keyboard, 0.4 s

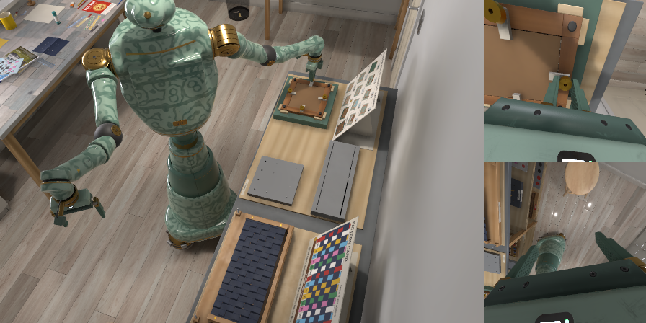R -576 1108 660, 1 100 1, -97 1 -24, 110. L 283 1414 1647, -1 100 0, 41 0 91, 23. Base. Camera 1510, -5 79 62, 100 6 0

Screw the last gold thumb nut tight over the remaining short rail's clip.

L> a1 r6 x8
